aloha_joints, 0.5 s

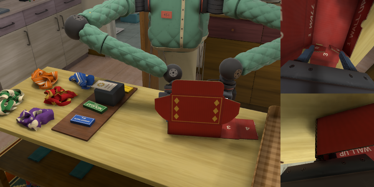R joints 92 22 -112 108 -132 70 -82, 769 57 28, 55 2 -83, -3 100 0, 10. L joints 86 54 -94 106 -92 78 -36, 761 270 85, 2 -11 -99, -100 -4 -1, 83. Torso joints 594. Base. Camera 1838 185 825, -83 -20 -52, -21 98 -4
[1.495, 0.945, -1.637, 1.846, -1.598, 1.357, -0.636, 0.75, 1.604, 0.379, -1.958, 1.886, -2.298, 1.220, -1.429, 0.09, 0.594, 0.000, 0.000, 0.000]

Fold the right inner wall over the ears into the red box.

[1.494, 0.944, -1.637, 1.843, -1.597, 1.356, -0.638, 0.75, 1.579, 0.374, -1.978, 1.877, -2.356, 1.209, -1.400, 0.08, 0.593, 0.000, 0.000, 0.000]
